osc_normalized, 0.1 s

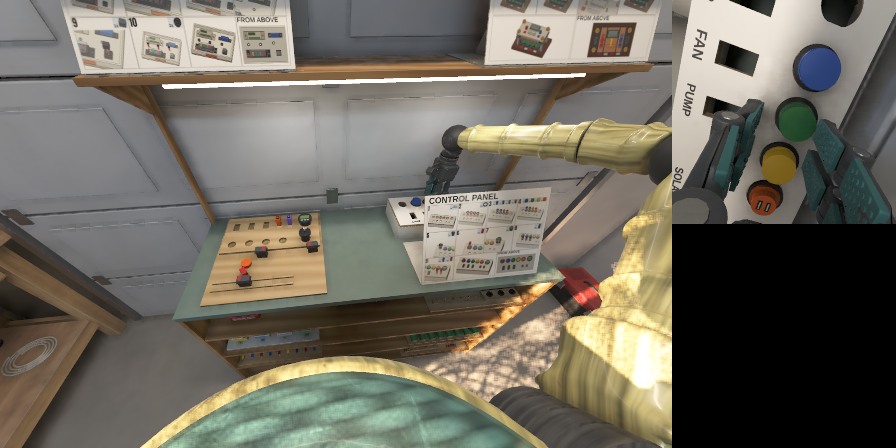R 794 -540 971, 1 0 -100, 100 -1 1, 47. Base. Head -10 44. Camera 131 -15 1519, 71 -12 -69, -17 -98 0

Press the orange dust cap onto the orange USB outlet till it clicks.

[-0.022, 0.149, 0.005, -0.002, -0.002, 0.063, 0.16, 0.000, 0.000, 0.000, 0.000, 0.000]
